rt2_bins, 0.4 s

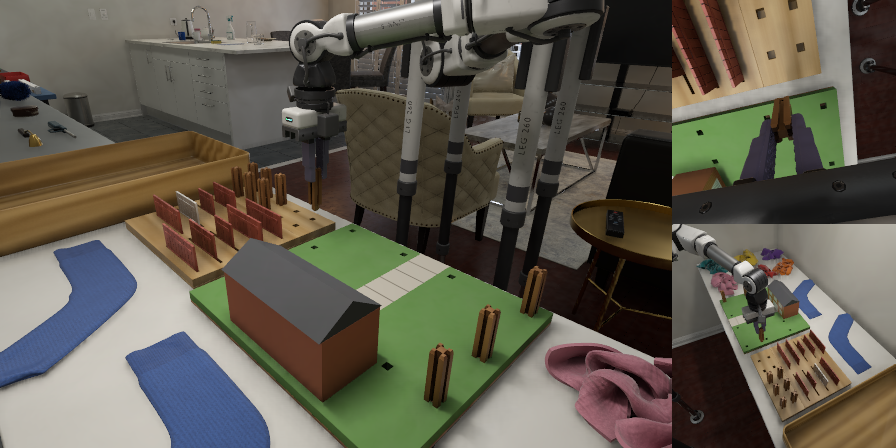R 606 -50 147, 0 -1 -100, -100 9 0, 17. Base. Camera 1141 483 406, -67 -60 -43, -67 74 0

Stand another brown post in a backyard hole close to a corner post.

0 159 197 124 128 128 128 255 128 128 128
